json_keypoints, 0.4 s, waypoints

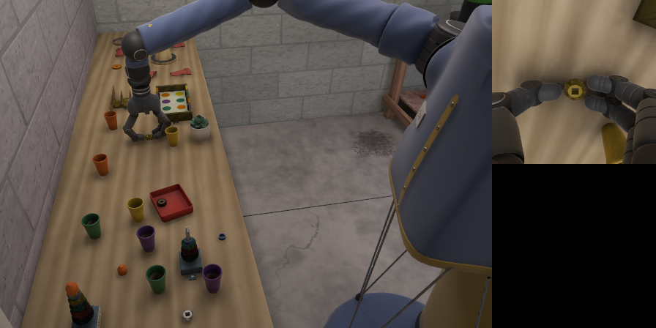R 960 -361 751, 0 0 -100, -82 -57 0, 31, tips 0 -28 159, 15 26 161, -15 26 160. Camera 431 787 1556, 12 -79 -60, -99 -15 1
{"arm": {"points": [960.3, -361.4, 870.7, 981.1, -346.9, 750.7, 939.2, -375.8, 750.8], "thumb": [0.0, -27.6, 158.8], "index": [15.2, 25.9, 160.6], "middle": [-15.2, 25.8, 160.0]}}

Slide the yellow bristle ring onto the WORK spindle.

{"arm": {"points": [960.0, -361.3, 868.5, 980.1, -345.7, 748.5, 939.4, -376.7, 748.5], "thumb": [0.0, -27.2, 158.8], "index": [15.2, 25.1, 160.4], "middle": [-15.2, 25.1, 159.9]}}
